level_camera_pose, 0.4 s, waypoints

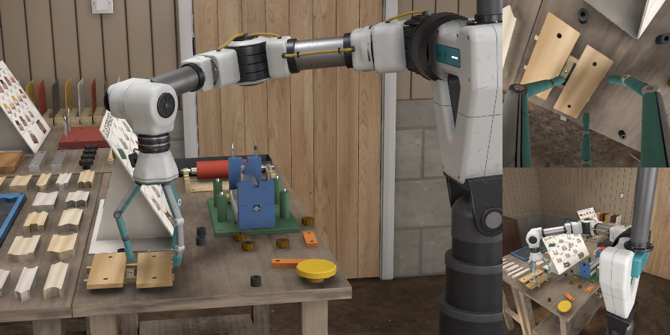R -188 540 1527, 1 100 0, 99 -1 12, 100, tips 0 -56 200, 49 28 200, -49 28 200. Base. Camera 588, -1 24 97, 100 2 0
R453635632501600500599499512100t500500500i500500500m500500500 B500500500

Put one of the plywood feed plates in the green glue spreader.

R453641632499600500599501511100
